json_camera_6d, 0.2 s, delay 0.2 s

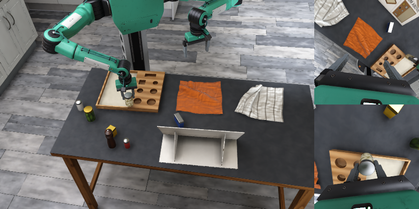R -161 -45 1739, 5 68 73, -98 16 -7, 45. L 202 -273 1601, 6 67 74, -94 29 -18, 110. Base. Camera 1363, -6 -67 -74
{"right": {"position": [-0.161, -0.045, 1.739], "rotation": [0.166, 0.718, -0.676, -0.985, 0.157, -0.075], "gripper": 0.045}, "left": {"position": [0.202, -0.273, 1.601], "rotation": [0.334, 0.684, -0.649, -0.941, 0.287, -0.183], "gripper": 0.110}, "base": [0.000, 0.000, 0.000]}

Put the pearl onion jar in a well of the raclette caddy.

{"right": {"position": [-0.122, -0.077, 1.775], "rotation": [0.166, 0.719, -0.674, -0.985, 0.159, -0.074], "gripper": 0.036}, "left": {"position": [0.203, -0.273, 1.601], "rotation": [0.334, 0.683, -0.650, -0.941, 0.286, -0.183], "gripper": 0.110}, "base": [0.000, 0.000, 0.000]}
